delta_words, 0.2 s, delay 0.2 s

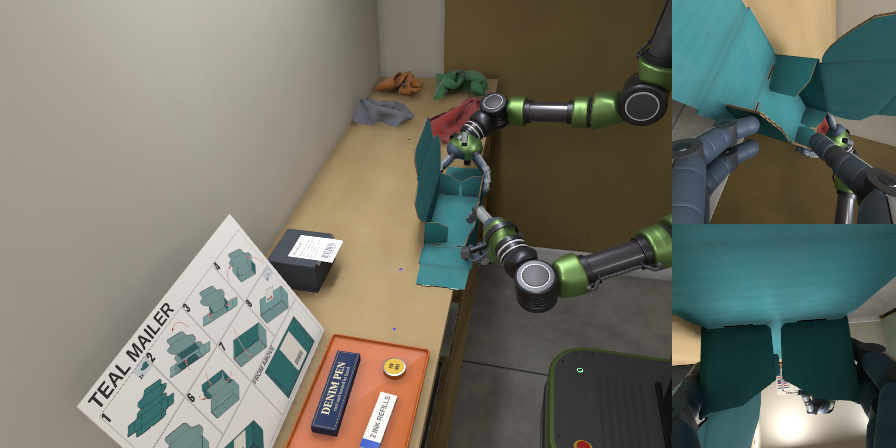R 243 776 1216, -20 54 -81, 97 0 -24, 115, tips 0 -74 145, 12 58 147, -12 58 150. L 225 742 974, -24 47 85, -13 -89 45, 45, tips 0 32 146, 12 -30 146, -12 -30 146. Base. Camera 1674, -6 58 82, 100 10 0

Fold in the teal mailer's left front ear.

R down 1 tipaway 0 close 15t500514505i500473500m500492502 L left 31 down 1 away 29 tipaway 1 ccw 5 close 1t500501500i500500500m500500500 B500500500
